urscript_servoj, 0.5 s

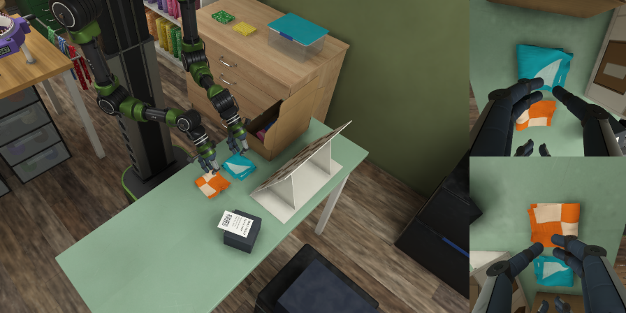R joints -23 -1 100 -19 -53 -152, 538 -67 101, 17 4 -99, -99 0 -17, 12, tips 0 -15 145, 12 14 146, -12 14 147. L joints -20 -1 101 -19 -53 -152, 543 87 102, 17 -3 -98, 98 4 17, 13, tips 0 15 145, 12 -14 147, -12 -14 147. Torso joints 723. Base. Camera 1197 -605 1204, -45 46 -77, 70 72 2
servoj([-0.3944, -0.0133, 1.7528, -0.3382, -0.9307, -2.6458]) # right
rq_move(232) # right
set_thumb([0.000, -0.015, 0.145]) # right
set_index([0.012, 0.014, 0.146]) # right
set_middle([-0.012, 0.014, 0.147]) # right
servoj([-0.3533, -0.0163, 1.7591, -0.3380, -0.9319, -2.6484]) # left
rq_move(229) # left
set_thumb([0.000, 0.015, 0.145]) # left
set_index([0.012, -0.014, 0.147]) # left
set_middle([-0.012, -0.014, 0.147]) # left
set_torso([0.723])
set_base([0.000, 0.000, 0.0000])

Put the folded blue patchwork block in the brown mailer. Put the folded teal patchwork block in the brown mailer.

servoj([-0.3895, 0.0403, 1.4760, -0.4167, -0.7162, -2.5378]) # right
rq_move(231) # right
set_middle([-0.012, 0.014, 0.146]) # right
servoj([-0.3411, 0.0376, 1.4786, -0.4397, -0.7231, -2.5041]) # left
set_base([0.000, 0.000, -0.0001])
